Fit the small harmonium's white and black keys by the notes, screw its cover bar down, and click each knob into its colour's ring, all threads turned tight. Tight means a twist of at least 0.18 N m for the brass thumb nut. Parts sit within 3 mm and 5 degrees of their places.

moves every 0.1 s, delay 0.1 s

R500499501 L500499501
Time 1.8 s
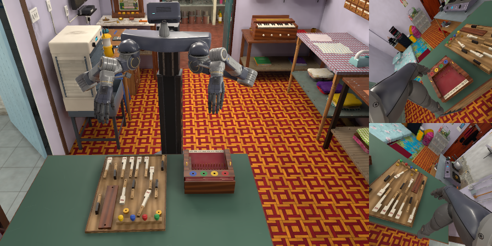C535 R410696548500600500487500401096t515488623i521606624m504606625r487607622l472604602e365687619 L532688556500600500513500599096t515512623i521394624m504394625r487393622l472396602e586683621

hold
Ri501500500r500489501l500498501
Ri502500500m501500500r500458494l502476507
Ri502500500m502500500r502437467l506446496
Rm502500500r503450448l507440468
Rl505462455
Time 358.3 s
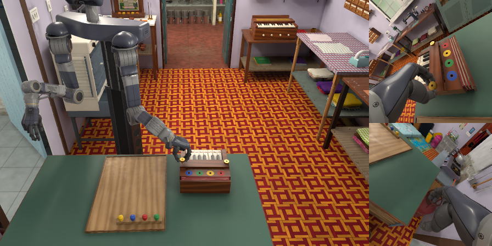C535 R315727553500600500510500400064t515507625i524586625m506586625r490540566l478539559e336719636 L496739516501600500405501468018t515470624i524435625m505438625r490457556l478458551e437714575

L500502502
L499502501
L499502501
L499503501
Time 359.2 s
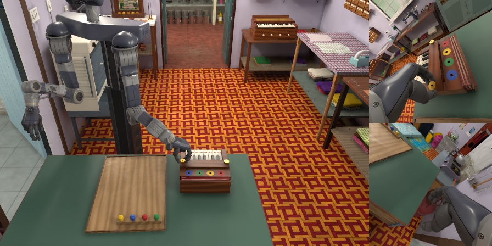C535 R315727553500600500510500400064t515507625i524586625m506586625r490540566l478539559e336719636 L496741517501600500406501467018t515469624i524435625m505437625r490457556l478458551e437715575

L499499500500510500500
L499499500500520500500
L500499500499535501500
L500499500499548501500
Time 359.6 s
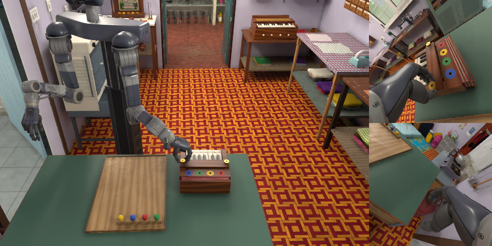C535 R315727553500600500510500400064t515507625i524586625m506586625r490540566l478539559e336719636 L496741517501600500402501482018t515469624i523435625m505438625r490457556l478458551e436716579

L500499500499552500500
L499499500499551500500
L499499500499551500500e504502516
L499499500499551500500
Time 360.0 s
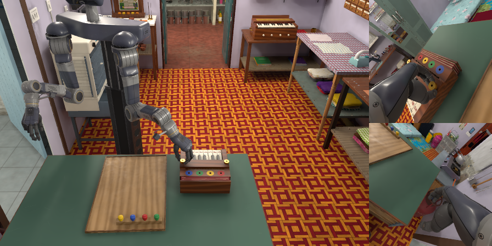C535 R315727553500600500510500400064t515507625i524586625m506586625r490540566l478539559e336719636 L497741517500600500415500552018t515469624i523435625m505438625r490457556l478458551e433719591

L498499500499552501500
L498499500499553501500e526495491
L498498501499554501500
L498498501499554500500
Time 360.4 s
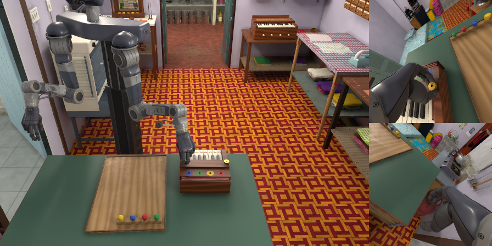C535 R315727553500600500510500400064t515507625i524586625m506586625r490540566l478539559e336719636 L497741517500600500476500597018t515470624i523436625m505438625r490457556l478458551e440718590

L498498501499553500500
L498498502499553501500
L498498502500554501500
L498498502500553500500
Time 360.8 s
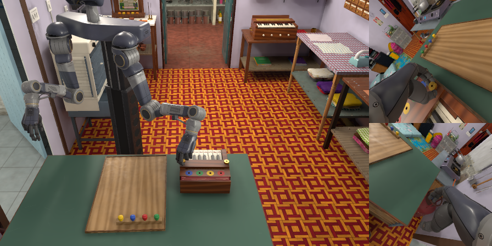C535 R315727553500600500510500400064t515507625i524586625m506586625r490540566l478539559e336719636 L497741517500600500553500585018t515470624i523436625m505438625r490457556l478458551e458711582

L498498502500553500500
L499497503500552501500
L499497503500535501500
L499497503500514500500
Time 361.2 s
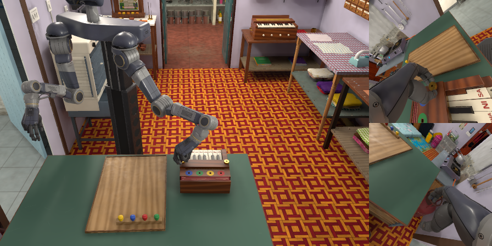C535 R315727553500600500510500400064t515507625i524586625m506586625r490540566l478539559e336719636 L497741516499600500598501521018t515470624i523436625m505438625r490457556l478458551e472697572

hold
hold
L499498502500500500500
hold
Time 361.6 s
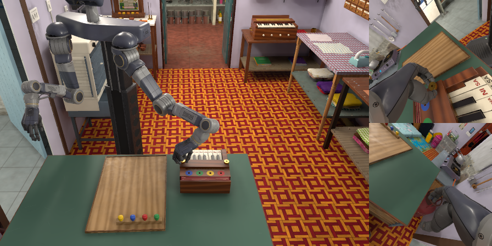C535 R315727553500600500510500400064t515507625i524586625m506586625r490540566l478539559e336719636 L497741516499600500600501508018t515470624i523436625m505438625r490457556l478458551e474695570

hold
hold
L499498503501498499500t501490498i499506499m501503499
L499498504501496499500t500497500i500502500m500501500
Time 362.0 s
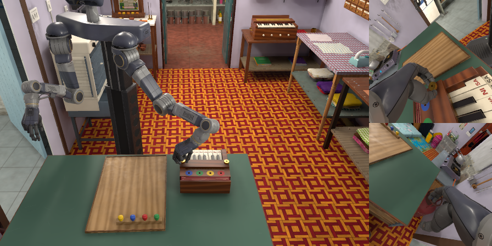C535 R315727553500600500510500400064t515507625i524586625m506586625r490540566l478539559e336719636 L497741516499600500600501508018t515470624i523436625m505438625r490457556l478458551e474695570

L500497504501493499500t500501500i500499500m500499500
L500497503501488499500t501502500i500498500m500498500
L500498502500479500500t501503499i500496499m500497499
L500498502500471500500t501503499i500496499m500497499
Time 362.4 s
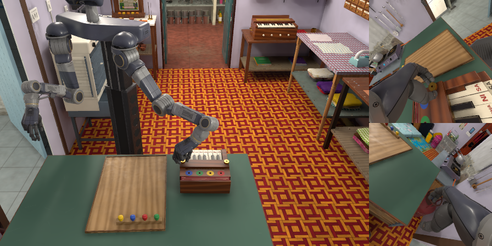C535 R315727553500600500510500400064t515507625i524586625m506586625r490540566l478539559e336719636 L497741517499600501598501522023t515473625i523434626m505435626r490457556l478458551e473697571

L500498501501461499500t500503500i500498500
L499499501501453499500
L498500502500450500500t500501500m500498500r500502504l501502502
L498499502500450500500l500501503
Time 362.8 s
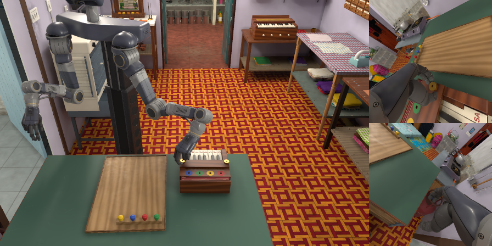C535 R315727553500600500510500400064t515507625i524586625m506586625r490540566l478539559e336719636 L497740517499600501566500575029t515476624i523431625m505433625r490457556l478458551e463707579

L499499501500450500500m501499500r500502507l501502505
L499499501500449500500l500501504
L499500501500449500500r500500504
L499500500501450499500r500500502l500500502
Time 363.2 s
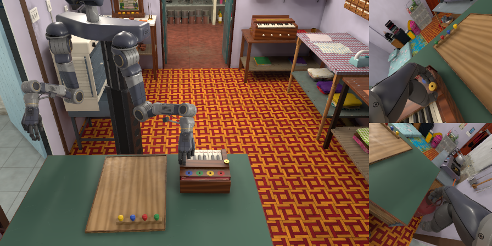C535 R315727553500600500510500400064t515507625i524586625m506586625r490540566l478539559e336719636 L497740517499600500495500600029t515476624i523432625m506431625r490459563l478460556e446716587

L499499500501450499500r500500502
L499499500500450499500r500500502l501500502
L499499500500450500500
L499500500500449500500
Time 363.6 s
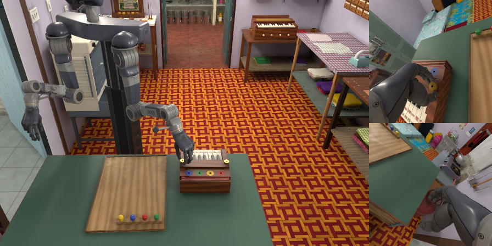C535 R315727553500600500510500400064t515507625i524586625m506586625r490540566l478539559e336719636 L497740517500600499428500569029t515476624i523432625m506431625r490459565l479460558e435719592

L500499499501449499500l500501501e510497483
L500499500501449500500
L501499501501449500500
L501500500501449500500
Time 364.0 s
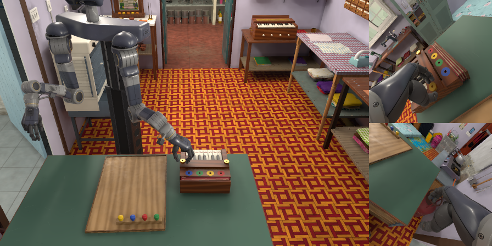C535 R315727553500600500510500400064t515507625i524586625m506586625r490540566l478539559e336719636 L497740516500600499400500500029t515476624i523432625m506431625r490459566l478461560e437718585

L500500500501449500500
L499500501500450500500
L499500501500457500500
L500499501500463500500
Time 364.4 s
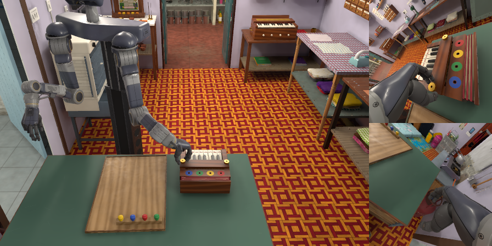C535 R315727553500600500510500400064t515507625i524586625m506586625r490540566l478539559e336719636 L497741516501600500427500432029t515476624i523432625m506431625r490459566l478461560e442711568

L500499501500468500500e504480471
L500499501500481500500
hold
L499499502
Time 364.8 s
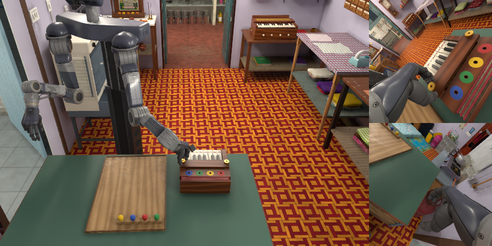C535 R315727553500600500510500400064t515507625i524586625m506586625r490540566l478539559e336719636 L497741516501600500457501410029t515476624i523432625m506431625r490459566l478461560e443703556

L499499502500500500500
hold
hold
L500499501500502500500t500497500i500504500m500504500
L500499501500503500500t500496500i500505500
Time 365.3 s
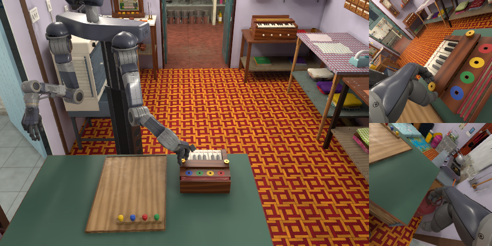C535 R315727553500600500510500400064t515507625i524586625m506586625r490540566l478539559e336719636 L497741516501600500457501410029t515476624i523432625m506431625r490459566l478461560e443703556

L499499501500503500500i500505500m500505500
L499499501499504500500t500496500i500505500m500500501
L499499501499505500500i500501500m500499500
L499500501500508500500t500501500i500501499m500502499
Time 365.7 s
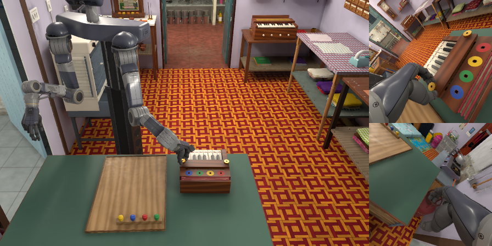C535 R315727553500600500510500400064t515507625i524586625m506586625r490540566l478539559e336719636 L497741516501600500453500412022t515472624i523436626m506434626r490459566l478461560e443704557

L499500501500514500500t500496499i500504499m500505498r500500499l501499499
L499499501500521500500t501491498i499506499m500507498r500500497l501500497
L500499501500534500500t501488497i499507498m500507498l501500497
L500500501499546500500t500490497m500506498r500500497l501500497
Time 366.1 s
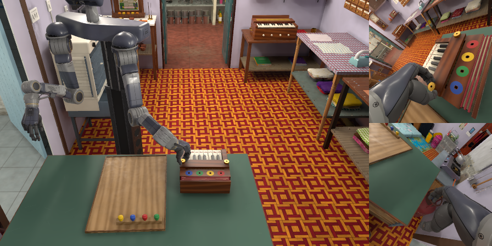C535 R315727553500600500510500400064t515507625i524586625m506586625r490540566l478539559e336719636 L497741516501600500436501424020t515471624i524437626m506436625r490459565l479461558e441708562

L499499502499550500500t500493498i499504499m500504499r500500497l501500497
L499499502500551500500t500492498
L499500501500552500500t500491498i499505499r500500497l500500498
L499500502500551500500t500489497i499506498m500505498l500500498
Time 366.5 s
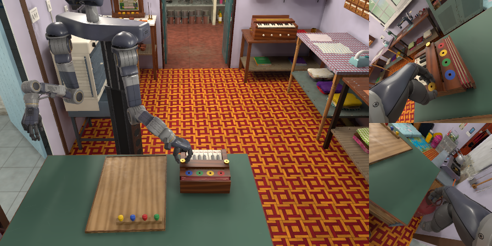C535 R315727553500600500510500400064t515507625i524586625m506586625r490540566l478539559e336719636 L497741516500600500401500486019t516471624i523437626m506436625r490460561l480461555e437716580

L499500502499550500500r500499497
L499500502499550501500l500499498
L500500502500549500500r500499498
L500500502500549500500
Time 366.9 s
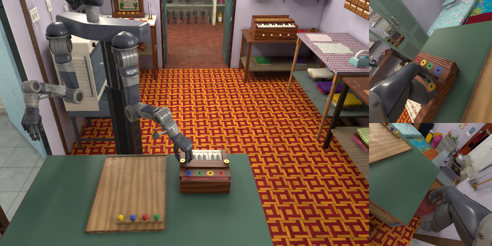C535 R315727553500600500510500400064t515507625i524586625m506586625r490540566l478539559e336719636 L497741516500600499419500559019t516471624i523437625m506436625r490459558l479461552e433719591

L500500502500550501500
L500500502499551501500t499489497r499499499l500499499
L500499502499552501500
L501499502499552500500
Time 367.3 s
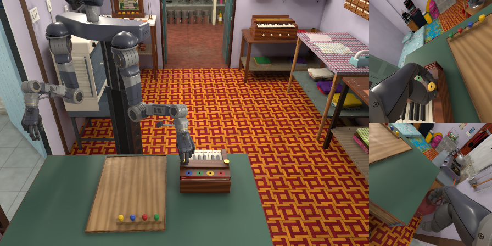C535 R315727553500600500510500400064t515507625i524586625m506586625r490540566l478539559e336719636 L497741517500600500481500598019t516471624i523437625m506436625r490458557l479460551e440718588

L501499501499552500500
L501499501500552500500
L501499501500552500500e543474483
L501499501500552500500
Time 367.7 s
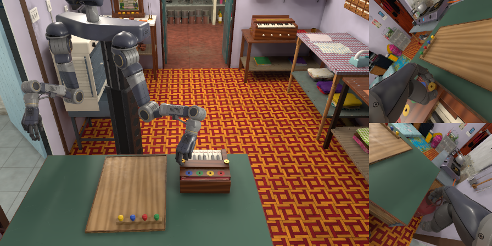C535 R315727553500600500510500400064t515507625i524586625m506586625r490540566l478539559e336719636 L497741517500600500556500583019t516471624i523437625m507436625r490458556l478459551e456711579

L501499501500552500500
L501498501500550500500
L501498501501534500500
L500498501501514500500
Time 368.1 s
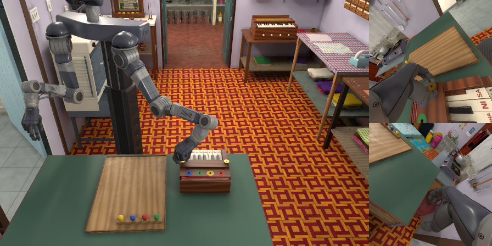C535 R315727553500600500510500400064t515507625i524586625m506586625r490540566l478539559e336719636 L497741517499600500598501521019t516470624i523437625m507436625r490458556l478459551e471698570

L500498501
Lt497490497i499507498r500499499l500499500
Lt498491497i500506498m500505498
L500499501500498499500t499496499i500503499m500502499
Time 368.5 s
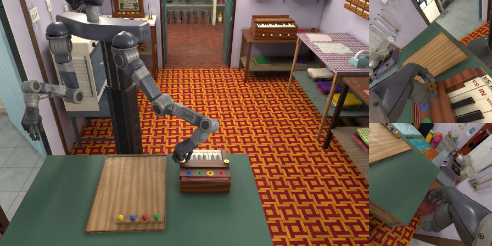C535 R315727553500600500510500400064t515507625i524586625m506586625r490540566l478539559e336719636 L497741517499600500600501508019t516470624i523437625m507436625r490458556l478459551e473695568

L500499501500497499500t501501500i500499500m500499500r500501500l500501500
L500498501500494500500t501502500i499498500m500498500
L500498501501491500500t501503500i499497500m500498500
L500498502501483500500t500503500i499497500m500498500
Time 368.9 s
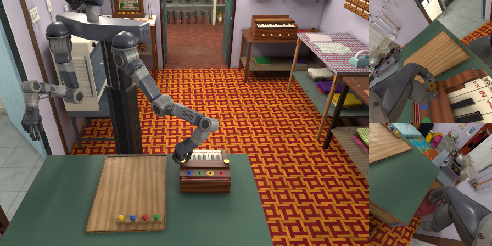C535 R315727553500600500510500400064t515507625i524586625m506586625r490540566l478539559e336719636 L497741517499600500599501513022t516472624i524435626m507434626r490458556l478459551e472696569

L499498502500473500500t500501500i500498500
L498498502500462500500
L498498502500454500500t500501500i500499500m500499500r500501502l501500501
L499499502500451500500i500499500r500501506l501501503
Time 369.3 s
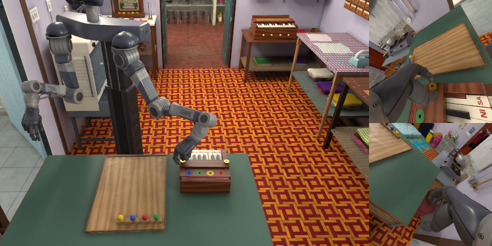C535 R315727553500600500510500400064t515507625i524586625m506586625r490540566l478539559e336719636 L497741517499600500586501551027t516474624i523432626m507432626r490458556l478459551e466703574

L499500501501450500500t499501501l501502506
L499500500501450500500l500500504
L499499501500450499500r500500502l500500502
L499499501500450499500r500500502l500500502
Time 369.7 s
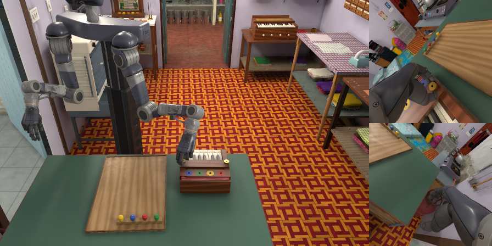C535 R315727553500600500510500400064t515507625i524586625m506586625r490540566l478539559e336719636 L497741517499600500528500596029t516475625i523431626m507431626r490459562l478461556e450714582

L499499501500450500500r500500502
L499499501500450500500r500500502
L499499500500449500500r500500502l501500502
L499500499501449500500
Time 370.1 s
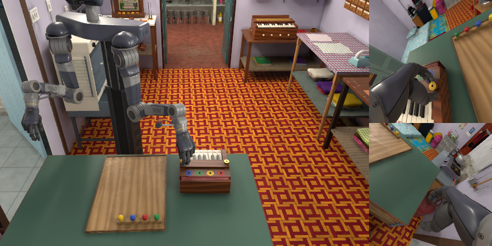C535 R315727553500600500510500400064t515507625i524586625m506586625r490540566l478539559e336719636 L497741517499600500454500589029t515475625i523431626m507431626r490459564l478461558e436719590

L499500500501450500500
L500499500500450499500
L500499500501449499500e511495476
L500499500501449500500
